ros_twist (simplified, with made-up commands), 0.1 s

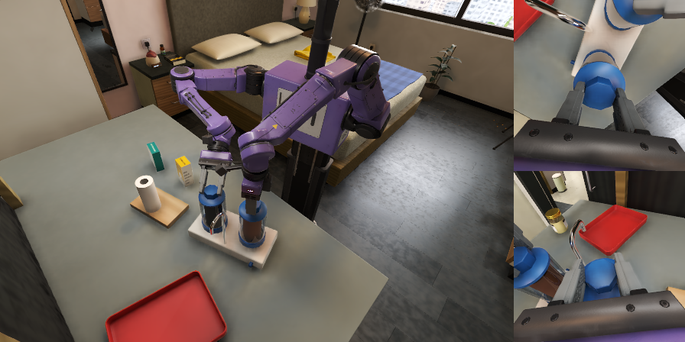R 567 -56 220, 77 42 -47, 48 -88 0, 45. L 538 82 231, 0 -1 -100, -92 -38 0, 44. Base. Camera 949 352 834, -61 -39 -69, -57 82 4

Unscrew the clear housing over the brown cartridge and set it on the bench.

right_twist: {linear: {x: 0.000, y: 0.000, z: 0.000}, angular: {x: 0.00, y: 0.00, z: 0.00}}
right_gripper: {position: 0.041}
left_twist: {linear: {x: -0.001, y: 0.004, z: 0.115}, angular: {x: 0.00, y: 0.00, z: 0.00}}
left_gripper: {position: 0.034}
cmd_vel: {linear: {x: 0.000, y: 0.000}, angular: {z: 0.00}}
